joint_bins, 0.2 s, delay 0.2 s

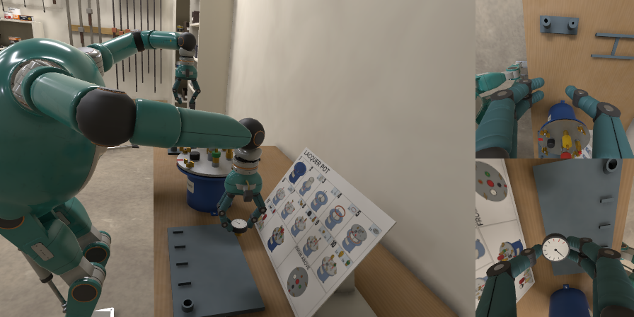R joints 78 84 -66 92 -88 78 32, 504 -415 134, 1 -1 -100, -100 10 -1, 34, tips 0 -26 144, 12 26 146, -12 25 146. L joints 111 86 -75 115 -72 92 54, 434 272 301, 1 0 -100, 100 0 1, 33, tips 0 26 146, 12 -24 147, -12 -25 147. Torso joints 435. Base. Camera 296 -1024 561, 27 89 -37, 96 -26 9

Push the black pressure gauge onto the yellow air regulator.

141 117 132 137 130 144 147 40 128 128 128 128 128 128 128 128 128 128 128 128 128 128 128 128 66 128 128 128 128 128 128 128 128 128 128 128 128 128
